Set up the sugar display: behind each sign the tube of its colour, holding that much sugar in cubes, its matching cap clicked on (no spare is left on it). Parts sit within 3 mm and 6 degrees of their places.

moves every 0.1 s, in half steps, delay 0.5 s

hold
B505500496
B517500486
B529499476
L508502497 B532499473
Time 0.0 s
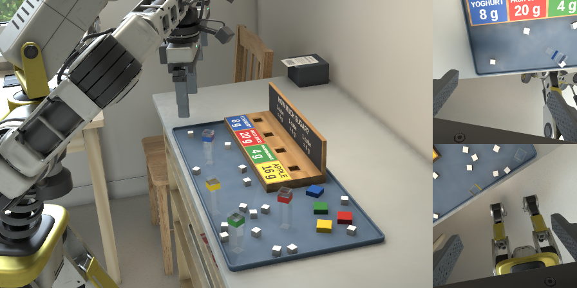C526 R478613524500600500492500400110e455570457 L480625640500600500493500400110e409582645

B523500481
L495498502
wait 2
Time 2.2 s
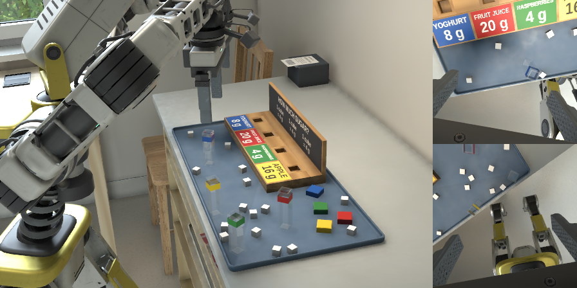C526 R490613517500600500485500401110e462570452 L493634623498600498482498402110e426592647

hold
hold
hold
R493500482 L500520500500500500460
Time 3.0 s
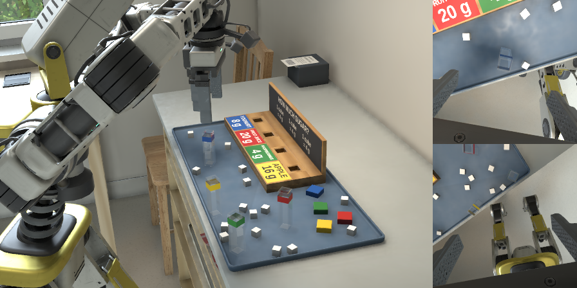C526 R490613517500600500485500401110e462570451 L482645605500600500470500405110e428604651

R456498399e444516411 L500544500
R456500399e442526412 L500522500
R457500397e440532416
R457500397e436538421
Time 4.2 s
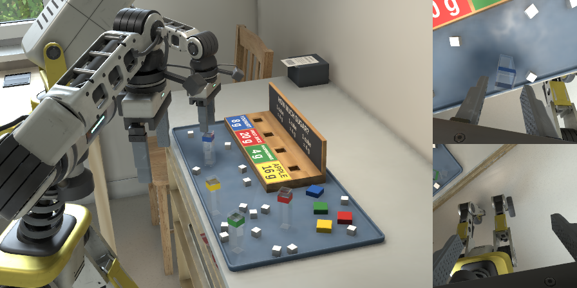C526 R468613465500600501485501401110e433585407 L482664606500600500469500405041e426602651

R497500488
hold
R500500500
hold
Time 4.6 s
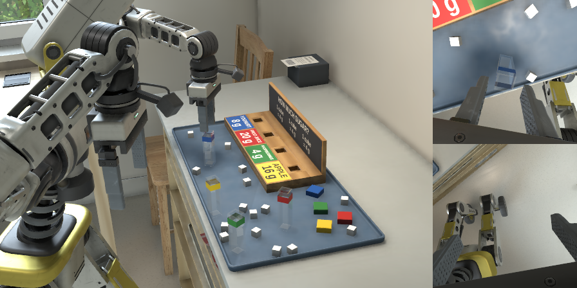C526 R460613447500600501485501401110e418592399 L482664605500600500469500405041e426602651

hold
L500520500
L500538500
L498544499498498499500
L498540499
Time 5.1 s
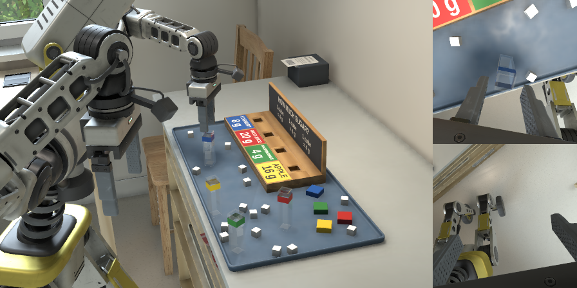C526 R458613443500600500485500401110e412592399 L482664605500600500469500405041e426602651

L500524500
hold
L500500500
L500500500500500500478
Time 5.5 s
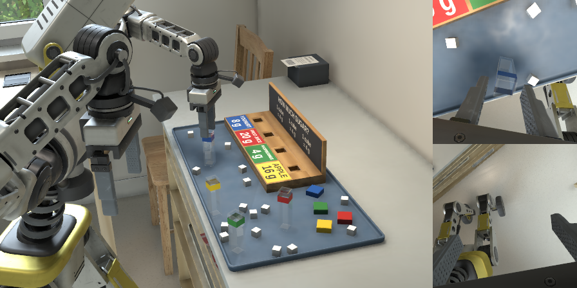C526 R458613443500600500485500401110e412592399 L482668605500600500469500405041e427603651

hold
hold
hold
hold
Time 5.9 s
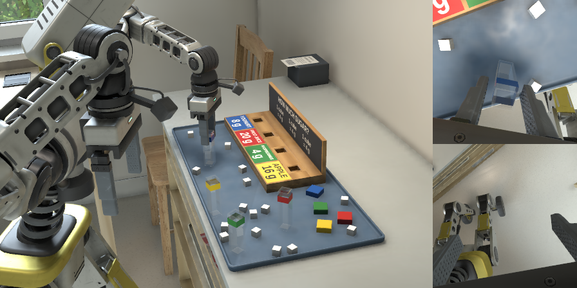C526 R458613443500600500485500401110e412592399 L482673605500600499470499405041e428603651

L500500500500500500494
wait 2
L503484503
L510470513
L525466539
L541470563500496500500
L553476581502484501500
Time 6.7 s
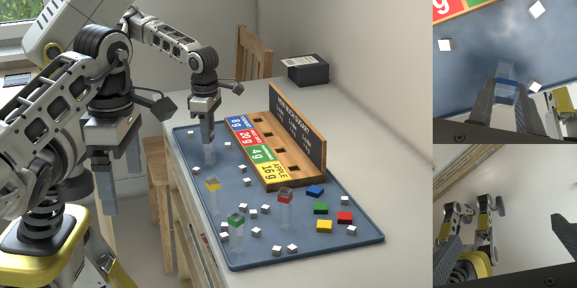C526 R458613443500600500485500401110e412592399 L482673605500600499470499405024e428603651

L559482590503472499500
L561488596501464498500
L561490596500462500500
L561492596502462501500
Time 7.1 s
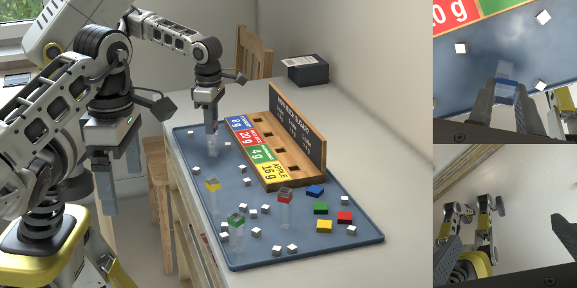C526 R458613443500600500485500401110e412592399 L486667611500600499471499404024e426602650

L562494594503462499500
L561498591503466499500
L556502587503470499500
L544506566500480500500
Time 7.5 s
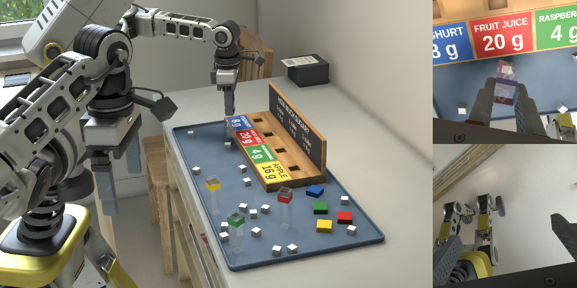C526 R458613443500600500485500401110e412592399 L498664631500600499492499400024e428603651

L529506545
L515504521503498499500
L506500507
L502500501
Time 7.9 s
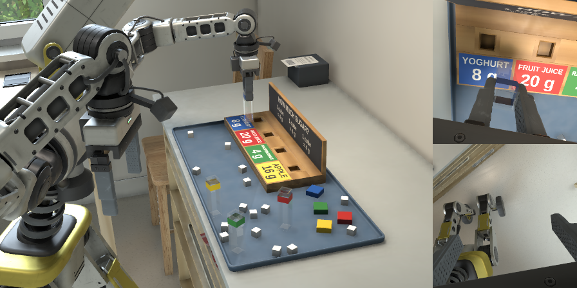C526 R458613443500600500485500401110e412592399 L511662650500600499518499402024e438615651

hold
hold
L500508500
L501516498
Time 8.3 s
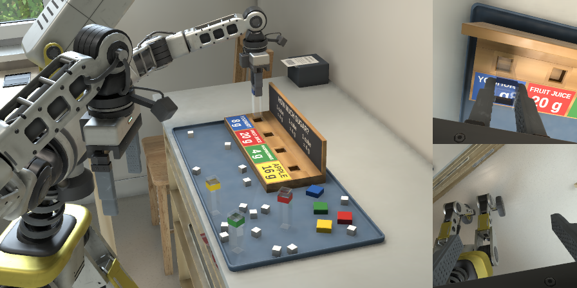C526 R458613443500600500485500401110e412592399 L517663659500600499524499403024e447626649

L500520500
L500522500
L500522500
L500522500
L500514500
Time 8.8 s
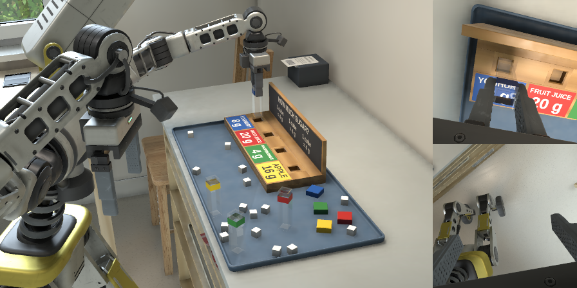C526 R458613443500600500485500401110e412592399 L517664659501600500524500403024e447626649

hold
hold
hold
L500502500499500502515
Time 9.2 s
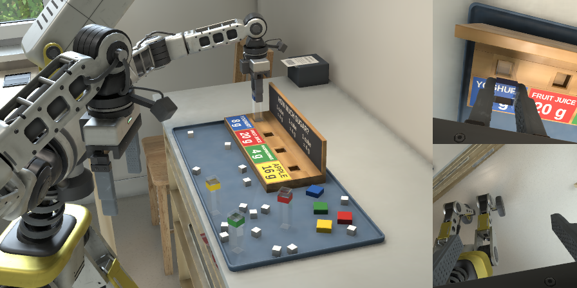C526 R458613443500600500485500401110e412592399 L517669659501600500524500403024e446626650

hold
hold
L500500500
hold
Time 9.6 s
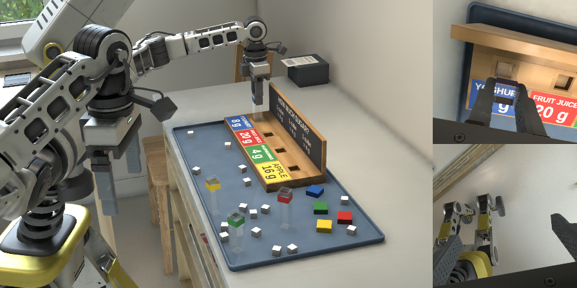C526 R458613443500600500485500401110e412592399 L517670659501600500524500403024e446626650

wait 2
L498480499
L493462497
L473456493
L453462487
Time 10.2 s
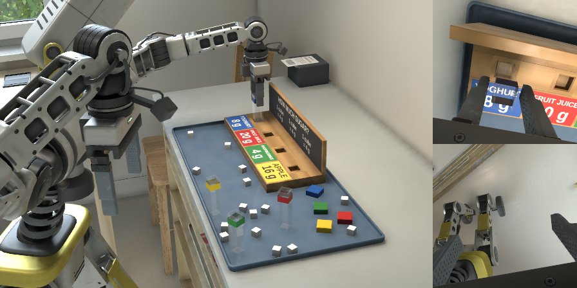C526 R458613443500600500485500401110e412592399 L517670659500600500524500403039e446626649

L446474473501504498500e435404509
L450492453500506500500e441418501
L469500426498508499500
L489502404497514501500
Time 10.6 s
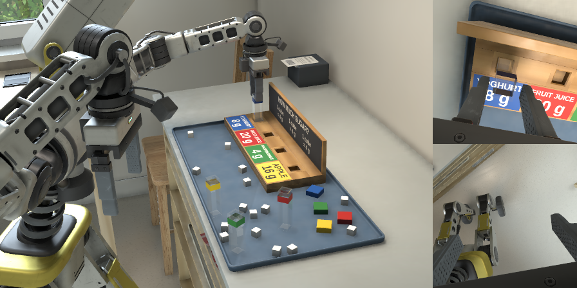C526 R458613443500600500485500401110e412592399 L516665658500600499524499403039e446626650

L504500393499518502500
L514500391500520500500
L520500391500522500500
L522502392500522500500
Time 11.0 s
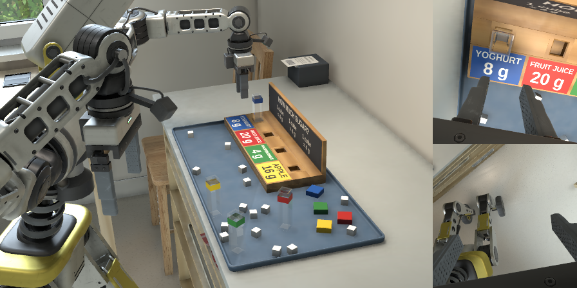C526 R458613443500600500485500401110e412592399 L505661651500600501521500402039e434608651

L522502392498520499500e585600469
L522500392498522499500e584562462
L521498389500522500500e583534457
L521500389499522502500e583512453
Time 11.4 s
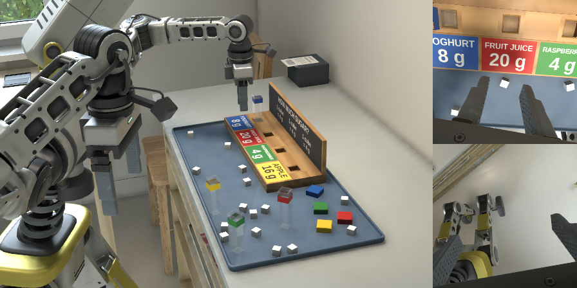C526 R458613443500600500485500401110e412592399 L506661628500600500508500400039e437613651

L520500391499522502500e576496454
L521500394500522500500e574488449
L522500392498522499500e572482444
L520500391498522499500e565474443
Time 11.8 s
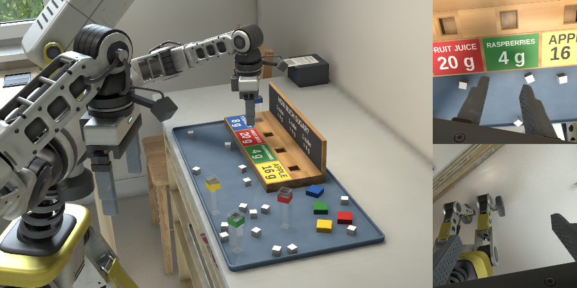C526 R458613443500600500485500401110e412592399 L511661604501600500491500400039e454632646

L520500391498522499500e564464436
L520500391500520500500e559460434
L522500392500518500500e556464424
L522500392498516499500e550480417
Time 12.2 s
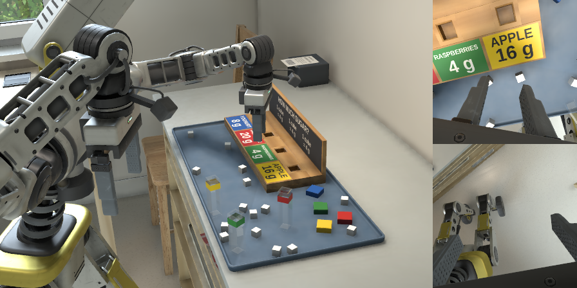C526 R458613443500600500485500401110e412592399 L515661584500600500477500403039e472633635

L521502394498512499500e545494410
L519500399
L514502415500502500500
L512504436
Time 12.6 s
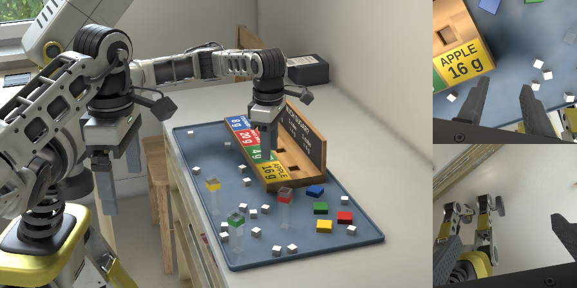C526 R458613443500600500485500401110e412592399 L520661557500600500461500408039e486626621

L507510464
L503514484
L502512496498500499500
hold
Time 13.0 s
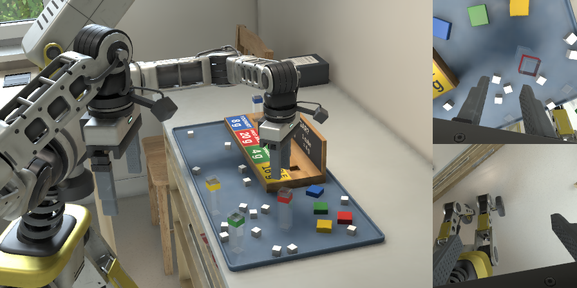C526 R458613443500600500485500401110e412592399 L524661535500600500454500411039e496623602

hold
hold
L500518500
L500538500
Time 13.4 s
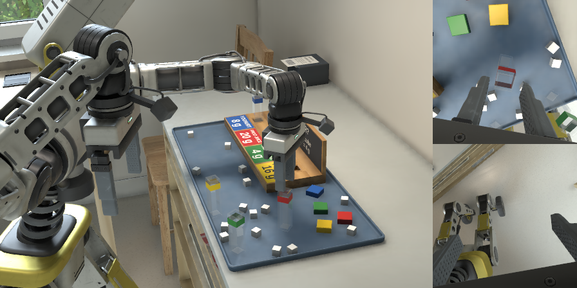C526 R458613443500600500485500401110e412592399 L525664528500600500454500411039e498623593

L500544500
L498538499
L499524502
hold
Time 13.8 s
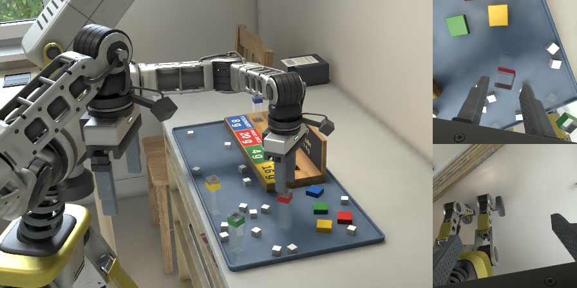C526 R458613443500600500485500401110e412592399 L526664528500600500454500411039e498624593

L500500500
L500498500500500500480
hold
L500500500
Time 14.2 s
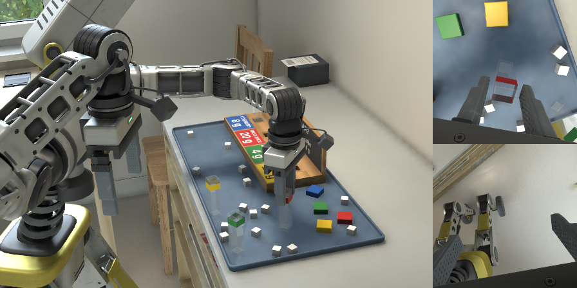C526 R458613443500600500485500401110e412592399 L525673528500600500454500411039e498628594

hold
hold
L500500500500500500494
hold
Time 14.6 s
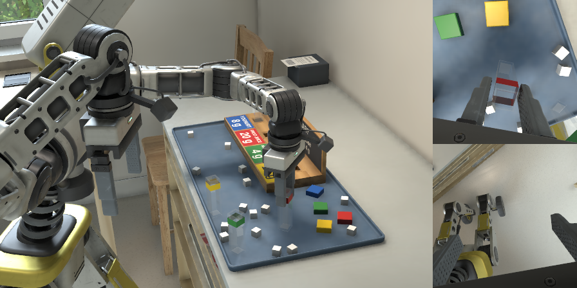C526 R458613443500600500485500401110e412592399 L525673528500600500454500411034e498628594

hold
L500486504
L499472513
L499468539
L499472569500498500500e484486558
L498478591500492500500e476484577
L497486603500488500500
L498490608502482501500
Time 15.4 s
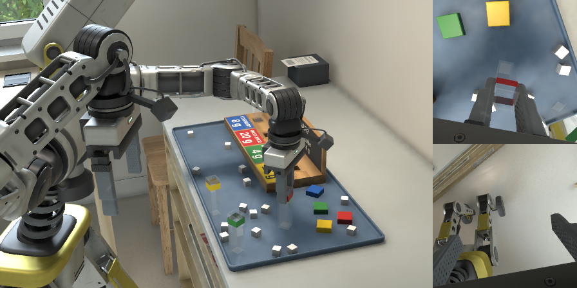C526 R458613443500600500485500401110e412592399 L525671529500600500454500411024e498628594

L498488606500476500500
L496492607499472502500
L498492608499472502500
L498492608502472501500e445488563
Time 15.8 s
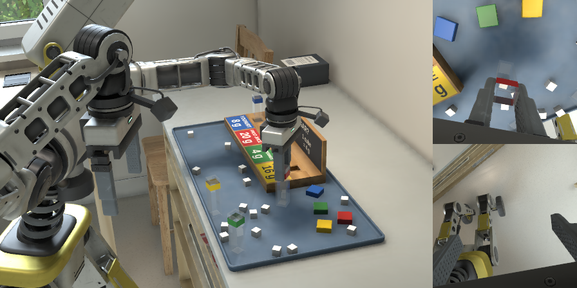C526 R458614443500600500485500401110e412592399 L525666544501600500457500410024e495625605

L498492606502472501500
L498492606502472501500
L498496608500472500500
L498496608500472500500
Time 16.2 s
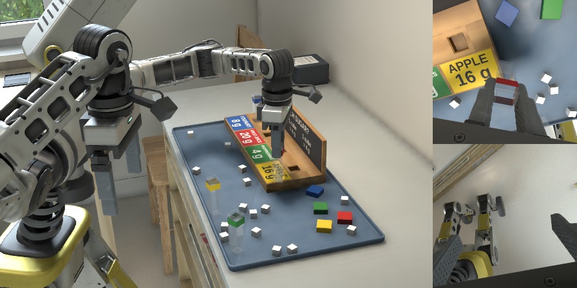C526 R458613443500600500485500401110e412593399 L524664567500600499474499403024e485625623

L498496608500472500500
L498498606502474501500
L498502606503476499500
L498506601501480498500
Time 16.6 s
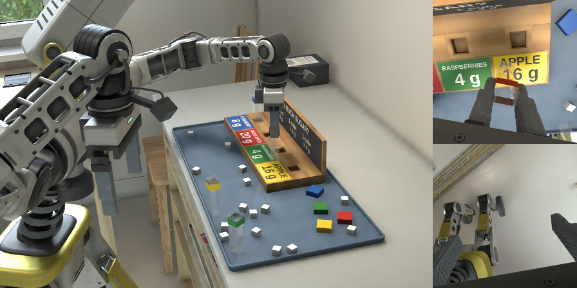C526 R458613443500600500485500401110e412592399 L524662590500600500495500400024e473623636

L497508594500486500500
L499508574500492500500
L501506548
L499504523
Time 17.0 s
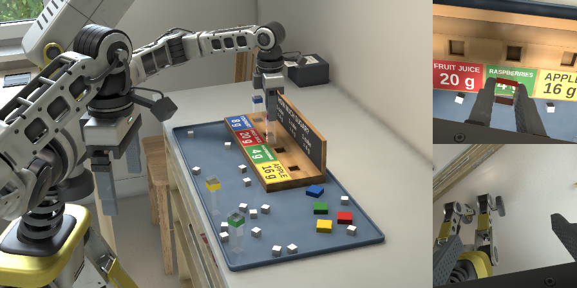C526 R458613443500600500485500401110e412592399 L524662611500600499513499401024e461622644

L499500508502500501500
hold
L501500498
hold
